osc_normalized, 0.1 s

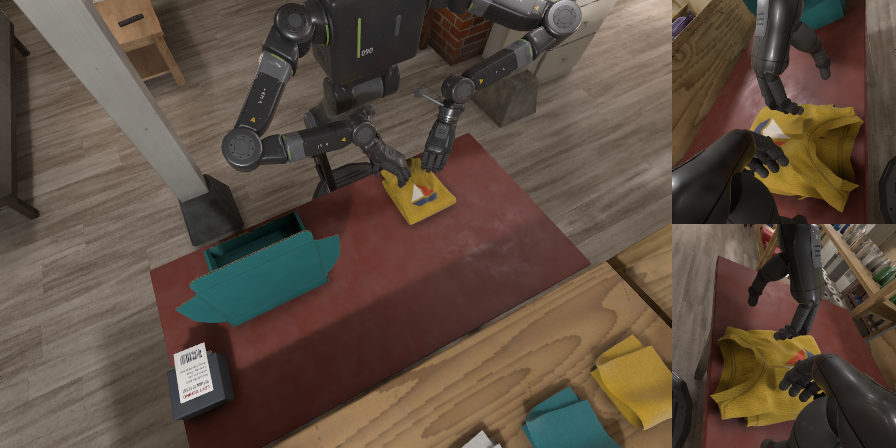R 299 -77 66, -3 -5 -100, 58 81 -6, 58, tips 15 11 124, 21 83 125, 4 84 125, -12 84 122, -28 86 109. L 303 70 66, -4 4 -100, -65 76 6, 58, tips 15 -11 124, 21 -83 125, 4 -84 125, -13 -84 122, -28 -86 109. Base. Camera 824 -473 932, -45 17 -88, 44 90 -5

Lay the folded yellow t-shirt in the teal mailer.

[0.002, 0.003, -0.049, 0.000, 0.000, 0.000, -0.20, 0.000, 0.000, 0.000, 0.000, 0.000, 0.000, 0.000, 0.000, 0.000, 0.000, 0.000, 0.000, 0.000, 0.000, 0.000, -0.001, -0.009, -0.048, 0.000, 0.000, 0.000, -0.20, 0.000, 0.000, 0.000, 0.000, 0.000, 0.000, 0.000, 0.000, 0.000, 0.000, 0.000, 0.000, 0.000, 0.000, 0.000, 0.000, 0.000, 0.000]
